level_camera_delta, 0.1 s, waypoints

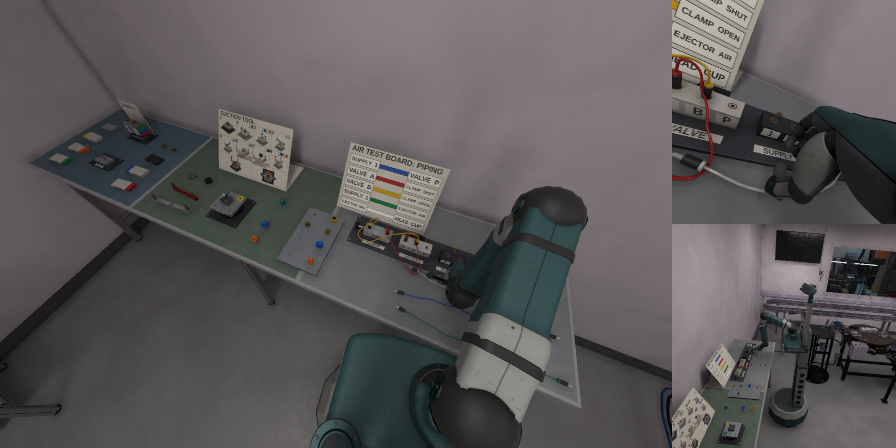R 414 882 387, -7 96 26, 71 -14 69, 12, tips 17 28 106, 17 66 108, 7 43 74. Base. Head 18 55. Camera 1799, 0 82 58, 100 0 0

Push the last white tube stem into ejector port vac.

R481505502501504509501t500500501i499500500m500500500 B500500500 E500499
